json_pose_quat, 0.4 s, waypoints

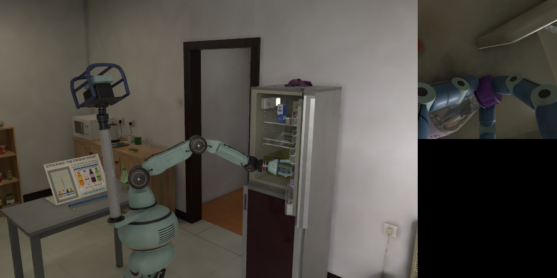R -647 -634 1158, -89 -44 -5, -41 76 51, 20, tips 0 -19 146, 12 6 146, -19 11 145. Base. Camera -1555 1153 1761, 64 -74 -21, -75 -66 0
{"arm": {"position": [-0.647, -0.634, 1.158], "rotation": [0.687, 0.348, -0.638, -0.027], "gripper": 0.020, "thumb": [0.000, -0.019, 0.146], "index": [0.012, 0.006, 0.146], "middle": [-0.019, 0.011, 0.145]}, "base": [0.000, 0.000, 0.000]}

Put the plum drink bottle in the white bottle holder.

{"arm": {"position": [-0.649, -0.635, 1.149], "rotation": [0.680, 0.350, -0.644, -0.026], "gripper": 0.006, "thumb": [0.000, 0.003, 0.135], "index": [-0.010, -0.010, 0.129], "middle": [0.004, -0.003, 0.131]}}
